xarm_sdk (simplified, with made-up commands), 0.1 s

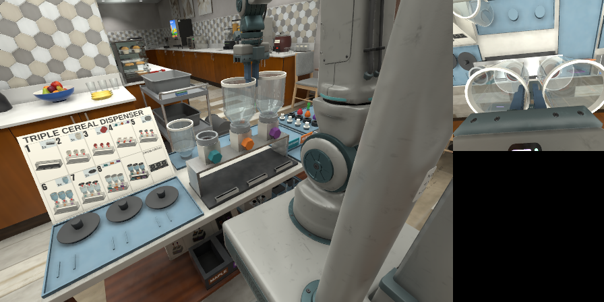R 453 -60 344, 0 1 -100, 8 -100 -1, 17. Base. Camera -144 337 502, 78 -37 -50, -46 -88 -7
arm.set_servo_cartesian([452.8, -60.2, 344.0, -179.2, 0.1, 4.8])
arm.set_gripper_position(128)
base.move(0.0, 0.0, 0.0)

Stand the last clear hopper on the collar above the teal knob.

arm.set_servo_cartesian([452.9, -60.2, 361.9, -179.2, 0.2, 4.8])
